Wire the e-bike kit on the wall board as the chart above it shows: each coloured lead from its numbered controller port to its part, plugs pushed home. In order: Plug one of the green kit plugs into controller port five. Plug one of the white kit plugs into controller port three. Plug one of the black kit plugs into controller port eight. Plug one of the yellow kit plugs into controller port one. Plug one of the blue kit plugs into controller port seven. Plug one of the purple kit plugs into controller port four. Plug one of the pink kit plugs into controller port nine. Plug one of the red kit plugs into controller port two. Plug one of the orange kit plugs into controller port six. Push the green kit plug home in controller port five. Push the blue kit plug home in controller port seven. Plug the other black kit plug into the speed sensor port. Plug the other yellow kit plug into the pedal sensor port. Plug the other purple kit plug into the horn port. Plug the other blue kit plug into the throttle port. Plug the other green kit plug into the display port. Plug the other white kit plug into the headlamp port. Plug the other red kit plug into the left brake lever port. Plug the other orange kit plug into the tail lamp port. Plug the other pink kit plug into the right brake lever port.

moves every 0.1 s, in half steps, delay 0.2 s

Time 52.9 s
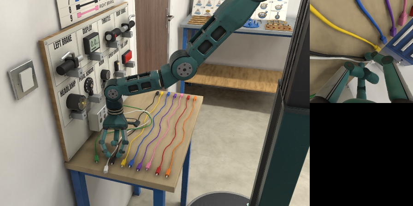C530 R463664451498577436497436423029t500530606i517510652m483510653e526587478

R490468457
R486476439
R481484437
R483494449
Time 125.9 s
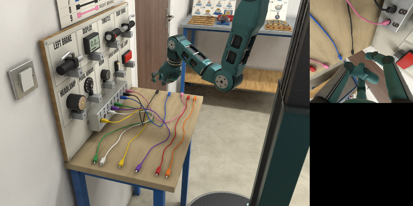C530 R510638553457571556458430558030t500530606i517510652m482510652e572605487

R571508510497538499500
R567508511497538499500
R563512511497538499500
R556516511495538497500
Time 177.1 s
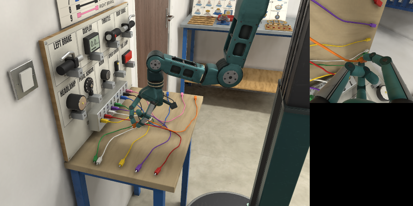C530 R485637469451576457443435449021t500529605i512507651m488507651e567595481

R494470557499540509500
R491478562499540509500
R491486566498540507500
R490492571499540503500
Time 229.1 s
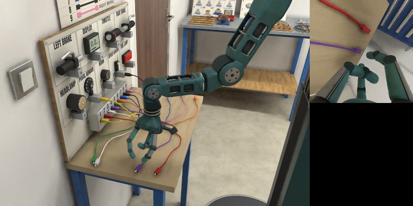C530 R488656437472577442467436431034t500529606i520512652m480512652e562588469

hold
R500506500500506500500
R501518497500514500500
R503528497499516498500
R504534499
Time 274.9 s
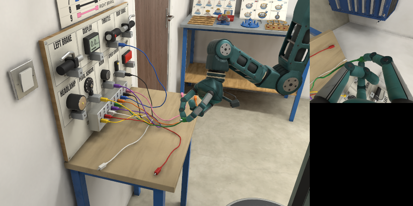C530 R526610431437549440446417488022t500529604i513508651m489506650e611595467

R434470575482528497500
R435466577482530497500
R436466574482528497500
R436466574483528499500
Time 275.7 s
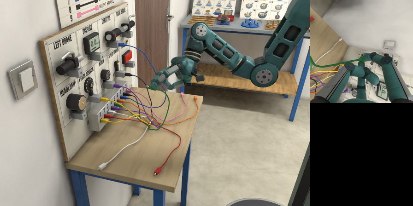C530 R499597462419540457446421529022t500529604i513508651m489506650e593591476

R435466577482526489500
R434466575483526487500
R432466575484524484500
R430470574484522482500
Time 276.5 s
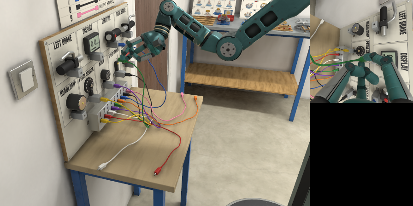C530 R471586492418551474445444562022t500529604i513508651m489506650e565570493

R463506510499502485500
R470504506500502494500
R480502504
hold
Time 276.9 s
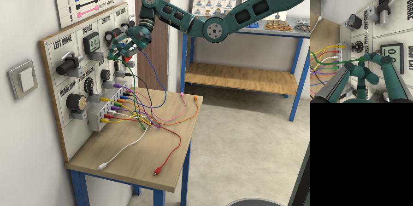C530 R462587496424560475441452565021t500529605i513508651m489506650e555557496

hold
hold
hold
hold
R498498501
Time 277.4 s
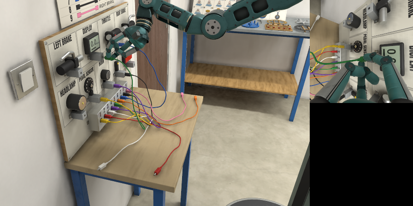C530 R461587496424560476441452565022t500529604i513508651m489506650e555556496

R494498502
R492498503
R488500502
R484500503
R477500506
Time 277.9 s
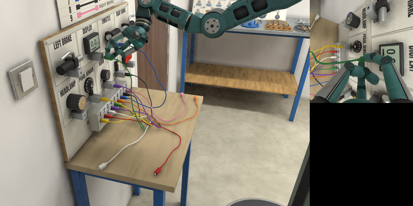C530 R460587496424560475441452565021t500529604i513507650m489506650e554554497

R472502505
R468502506
R465504508t500499499
R468506506
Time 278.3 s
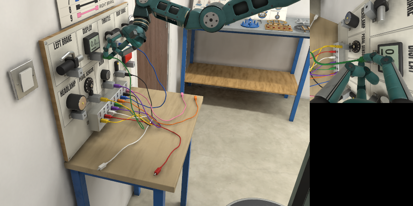C530 R458586497424560475441452565021t500529604i513508650m490506649e551549498

hold
R480504504
R490502501t500501501
R492502501500502500500t500501502
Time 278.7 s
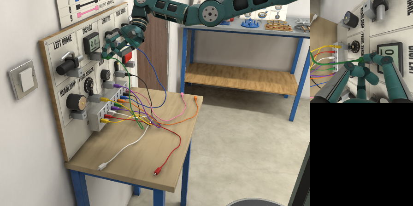C530 R457586497424560475441452565020t500528603i512507649m489506649e550547498

hold
hold
hold
Rt500499498i503502499m497502499
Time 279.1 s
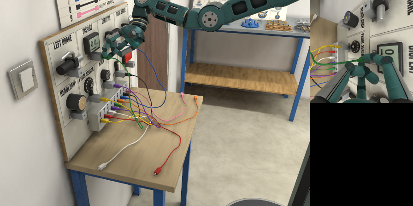C530 R458586497424560475441452565021t500529605i513507649m489506650e551550497

Ri506504499m494504499
hold
R494502502i506504499m494504499
Ri507504501m492505501
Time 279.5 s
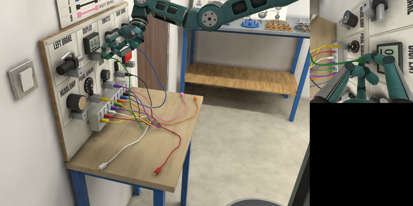C530 R456586497424560476442452565027t500529603i517510648m484509649e551549497

Rt500501501i509505504m495503502
Rt500501502
Rt500501502m500500501
Rt500500502i501501503m501499501
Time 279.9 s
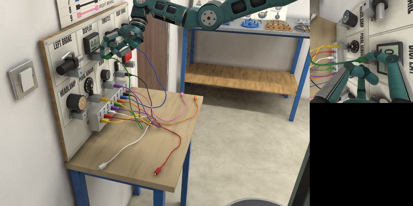C530 R457586497423560476442452565038t500529604i523513650m478513650e551549497

Ri497498501m501499501
Rt500500501i495497501m501499502
Ri493496499
Ri490494499
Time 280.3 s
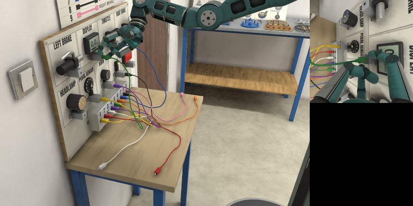C530 R456586497424560476442452565038t500529606i524514653m479512651e551549497

Ri489494497
R509496503i489494497
R528484509i489494495
R549480507499502503500i493496496
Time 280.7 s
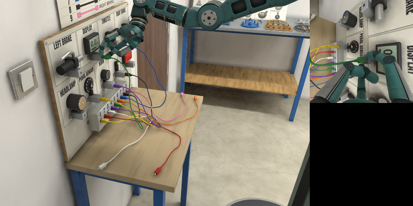C530 R457585497423559476442452565034t500530607i519511653m479512652e551549497

R563480494498504513500i503502500
R573490480497504518500i507504502
R585496465499504522500i507504503
R594500454500504525500i505503502
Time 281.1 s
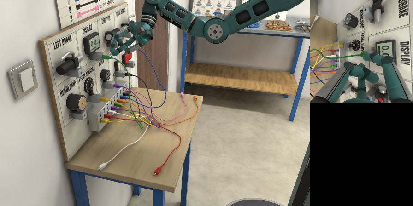C530 R468582497419554477447449567031t500530607i515509650m479512652e562565496

R595514443506498523500
R587526437511492520500
R565542430517482513500
R544554429523476507500
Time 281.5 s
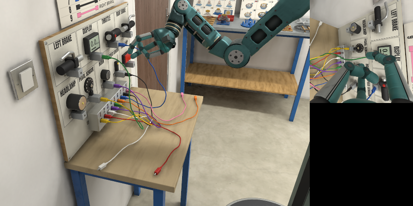C530 R487584486412542479455438565034t500530607i520511652m479512652e581583486

R520558432526470502500
R506562437525468498500
R497562442523468494500
R492560446523470492500
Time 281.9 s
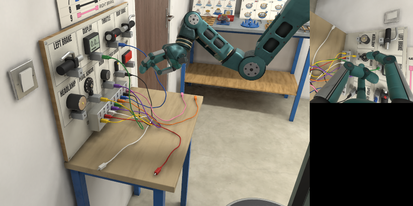C530 R493596472416544469446428544034t500530607i520512652m479512652e587588479

R489558449524470490500
R489558449523470488500
R487560448523468488500
R487560448521470489500
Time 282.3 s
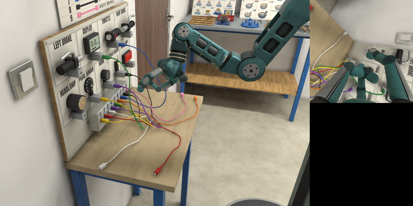C530 R491608461427555460435426518034t500530607i520512652m479512652e583586475

R487564448522470491500
R490568444521470493500
R494574443521468499500
R497580442522468503500
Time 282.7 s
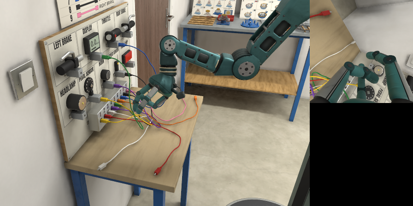C530 R489622449440566454429430492034t500530607i520512652m479512652e576583470

R506582441523468505500
R512582441521468506500
R522584446521468506500
R534586451521468506500
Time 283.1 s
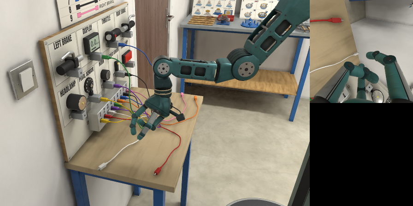C530 R490641436450572452437432463034t500530607i520512652m479512652e573581464

R540574461518472504500
R539560470514478504500
R524536484508486504500
hold
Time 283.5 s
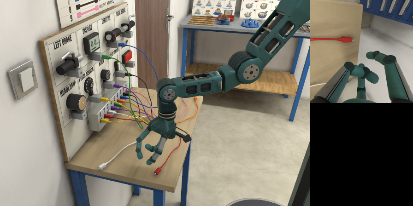C530 R497655428457576452447435445034t500530607i520512652m479512652e575582459

hold
hold
R500500500
B506500500
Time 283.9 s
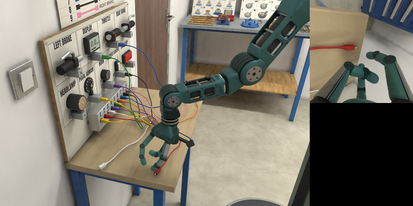C530 R498656428457576451449435443034t500530607i520512652m479512652e576582458

B519500500
B535500500
B548500500
B557500500
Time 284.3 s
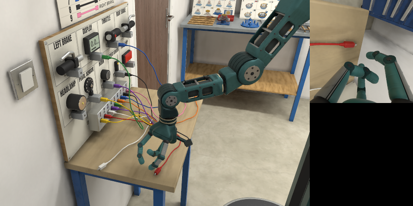C530 R493656429457576452450435443034t500530607i520512652m479512652e569582460

B561500500
B559500500
B553500500
B541500500
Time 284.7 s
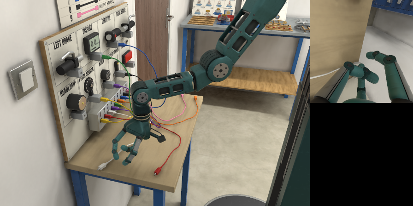C530 R465657437458576451449435443034t500530607i520512652m479512652e546582467

B527500500
hold
hold
hold
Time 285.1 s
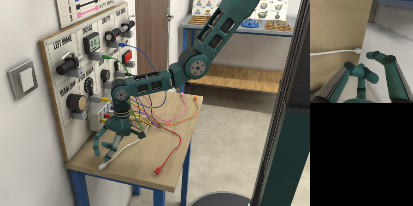C530 R456657440458576451449435443034t500530607i520512652m479512652e534582471

hold
hold
hold
hold
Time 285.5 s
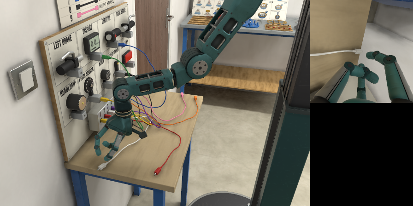C530 R458656440457576451449435443034t500530607i520512652m479512652e535582471

hold
hold
hold
R500502500
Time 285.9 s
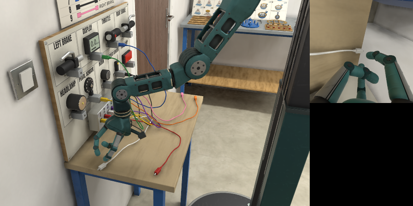C530 R457656440457576451449435443034t500530607i520512652m479512652e535582471

R495512497500496500500
R494522496502494499500
R498530494502494499500
R501532497
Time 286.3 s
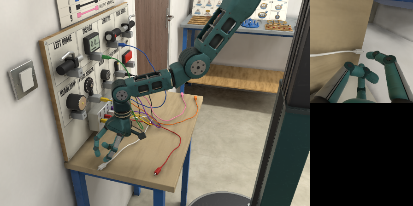C530 R457659439458576451450436442034t500530607i520512652m479512652e533581470

R502528499
R501520502
R500512500
R498506501
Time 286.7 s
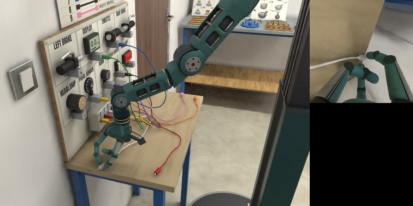C530 R457664439459577450451436441034t500530607i520512652m479512652e529578469

R500504500
hold
hold
hold
